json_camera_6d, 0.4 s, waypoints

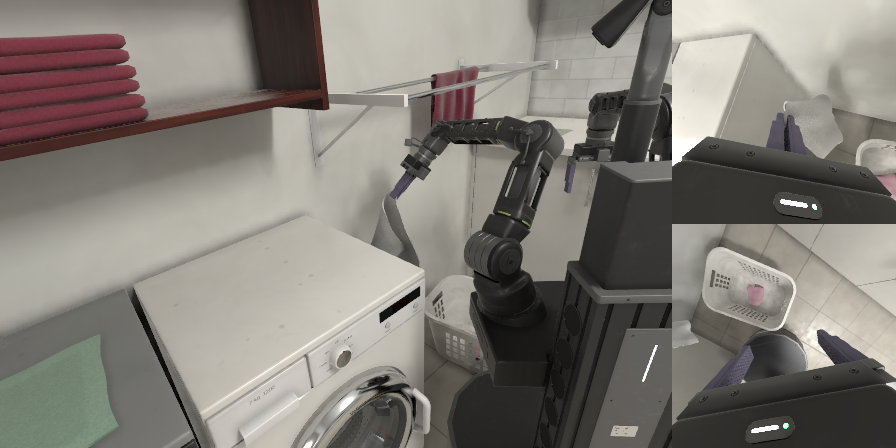R 823 -119 1165, 10 90 43, 99 -5 -14, 110. L 209 -102 1264, -56 78 28, 62 18 76, 4. Camera 1377, -10 -90 -43
{"right": {"position": [0.823, -0.119, 1.165], "rotation": [0.106, -0.440, 0.892, 0.989, -0.047, -0.140], "gripper": 0.110}, "left": {"position": [0.209, -0.102, 1.264], "rotation": [-0.539, -0.607, 0.584, 0.625, 0.177, 0.761], "gripper": 0.004}}

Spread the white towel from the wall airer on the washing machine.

{"right": {"position": [0.823, -0.119, 1.165], "rotation": [0.106, -0.441, 0.891, 0.989, -0.047, -0.140], "gripper": 0.110}, "left": {"position": [0.177, -0.082, 1.255], "rotation": [-0.740, -0.530, 0.415, 0.522, -0.063, 0.850], "gripper": 0.007}}
